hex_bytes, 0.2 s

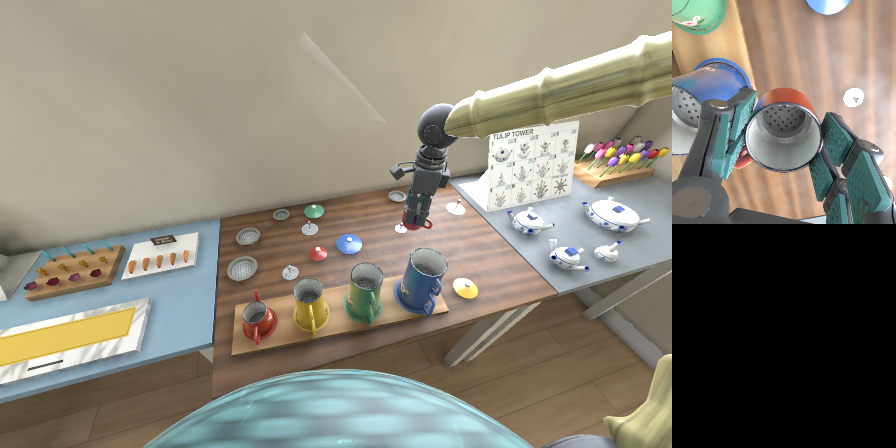R 213 456 502, 1 100 1, 25 -1 97, 58. Base. Camera 1490, 0 71 70, 100 0 0

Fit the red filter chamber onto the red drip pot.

9CD66A7FD8158008B6920800800800
